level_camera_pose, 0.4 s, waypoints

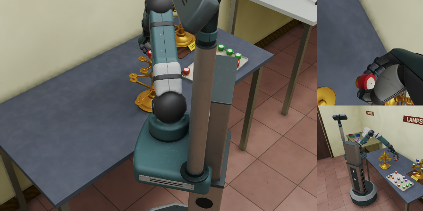R -37 1089 1622, 38 92 8, -62 19 76, 30, tips 15 24 124, 24 69 126, 6 69 125. Base. Camera 1240, 0 66 75, 100 0 0
R491772655538592508438519576030t500500500i500500500m500500500 B500500500

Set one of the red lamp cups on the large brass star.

R473774638537592513428519567015t502520494i498488497m500490497
